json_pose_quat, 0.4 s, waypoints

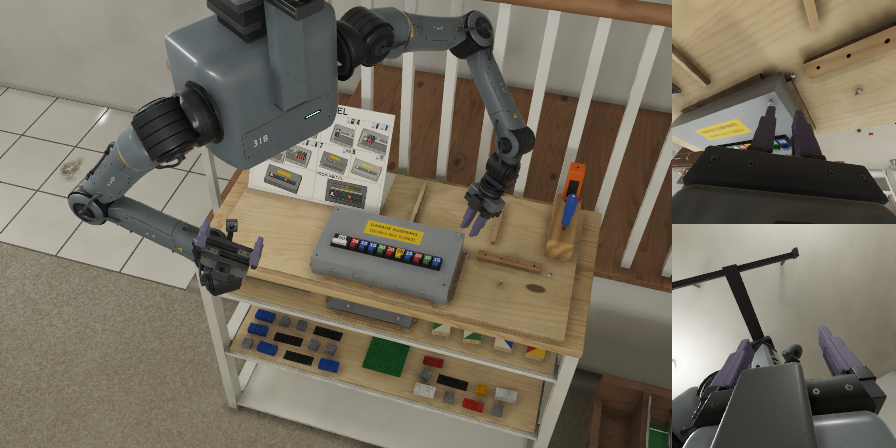R 240 -246 580, 38 0 92, 73 61 -30, 94. L 233 456 124, -9 -34 -94, 99 -8 -7, 25. Base. Camera 1145 -676 1625, -56 41 -72, 62 78 -3
{"right": {"position": [0.240, -0.246, 0.580], "rotation": [0.881, -0.087, 0.175, -0.430], "gripper": 0.094}, "left": {"position": [0.233, 0.456, 0.124], "rotation": [0.094, 0.717, 0.673, -0.154], "gripper": 0.025}, "base": [0.000, 0.000, 0.000]}

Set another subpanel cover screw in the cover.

{"left": {"position": [0.237, 0.461, 0.111], "rotation": [0.049, 0.858, 0.504, -0.083]}}
